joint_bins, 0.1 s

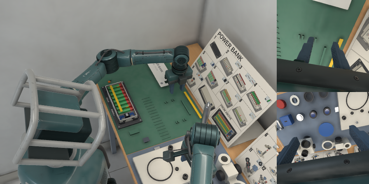R joints 141 42 -109 104 -50 98 -122, 376 -178 270, 0 0 -100, 0 100 0, 110. L joints 86 41 -78 67 84 -98 -64, 573 307 54, -1 0 -100, 100 0 -1, 40. Torso joints 246. Base. Camera 85 -511 1125, 23 61 -76, 93 -36 -1

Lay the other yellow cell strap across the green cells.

128 128 128 128 128 128 128 255 130 117 128 109 126 129 119 92 128 128 128 128
